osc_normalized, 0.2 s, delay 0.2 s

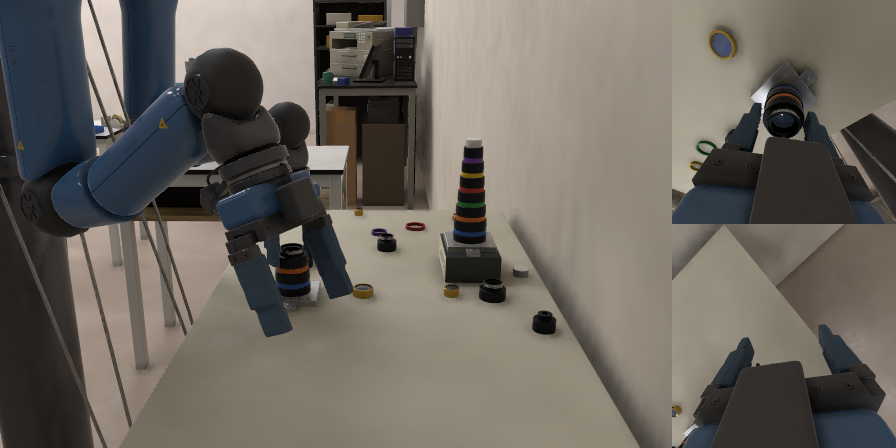R 395 -399 207, 36 -21 -91, -50 -87 0, 94. L 311 94 79, 0 0 -100, -79 -61 0, 62. Base. Camera 468 -1015 480, -7 95 -30, 100 7 -1

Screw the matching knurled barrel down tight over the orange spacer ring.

[0.000, 0.000, 0.000, 0.000, 0.000, 0.000, -1.00, 0.000, 0.000, 0.000, 0.001, 0.000, 0.005, 0.02, 0.000, 0.000, 0.000]
